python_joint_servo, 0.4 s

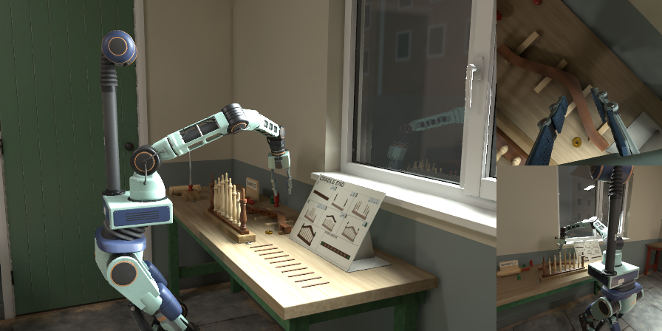R joints 18 63 60 71 126 -60 -19, 681 172 160, 19 14 -97, 86 -50 10, 50. Torso joints 326. Base. Camera -261 -1708 592, 38 92 -15, 93 -38 0
arm.servo_j([0.308, 1.096, 1.043, 1.248, 2.193, -1.047, -0.330])
arm.gripper.move(0.050)
torso.move(0.326)
base.move(0.000, 0.000, 0.000)

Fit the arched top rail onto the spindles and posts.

arm.servo_j([0.183, 1.212, 1.000, 1.040, 2.192, -1.208, -0.453])
